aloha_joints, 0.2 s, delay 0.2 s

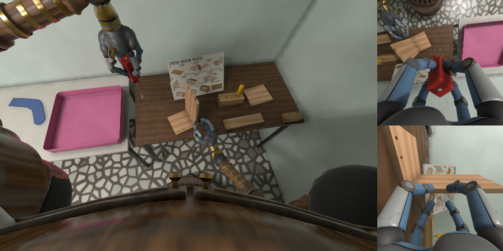R joints -53 -17 22 69 7 37 46, 563 -59 117, 88 47 0, 33 -63 71, 50, tips 0 -35 179, 35 0 179, 0 35 179, -34 0 178. L joints 57 86 -83 121 89 -99 23, 584 256 585, 1 2 -100, -76 65 0, 34, tips 0 26 179, 27 0 178, 0 -28 179, -28 -1 179. Torso joints 618. Base. Camera 96 3 1080, 42 1 -91, 2 -100 0
[1.002, 1.499, -1.441, 2.112, 1.552, -1.730, 0.395, 0.18, 0.000, 0.026, 0.179, 0.027, 0.000, 0.178, 0.000, -0.028, 0.179, -0.028, -0.001, 0.179, -0.926, -0.297, 0.386, 1.203, 0.117, 0.646, 0.802, 0.26, 0.000, -0.035, 0.179, 0.035, 0.000, 0.179, 0.000, 0.035, 0.179, -0.034, 0.000, 0.178, 0.618, 0.000, 0.000, 0.000]

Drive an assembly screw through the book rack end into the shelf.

[1.002, 1.500, -1.439, 2.114, 1.554, -1.731, 0.397, 0.10, -0.003, -0.009, 0.156, -0.016, 0.000, 0.148, -0.001, 0.023, 0.140, 0.022, 0.000, 0.140, -1.000, -0.170, 0.530, 1.105, -0.016, 0.616, 0.885, 0.26, 0.000, -0.035, 0.179, 0.035, 0.000, 0.179, 0.000, 0.035, 0.179, -0.035, 0.000, 0.179, 0.618, 0.000, 0.000, 0.000]
